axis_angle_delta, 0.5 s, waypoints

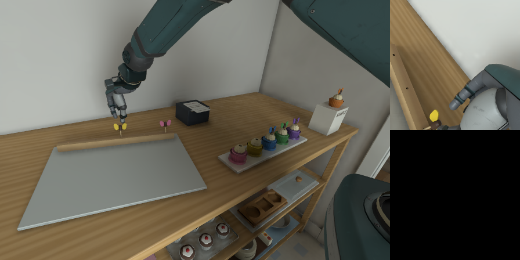R 741 -170 928, 0 0 -100, 96 -26 0, 16, tips 15 25 124, 15 68 125, 7 44 74. Base. Camera 268 265 1213, 36 -81 -47, -90 -44 7

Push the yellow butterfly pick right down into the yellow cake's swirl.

position: 0.0 -0.1 -3.4; gripper: 1.6; thumb: 0.0 0.0 0.0; index: 0.0 0.0 0.0; middle: 0.0 0.0 0.0
base: 0.0 0.0 0.0
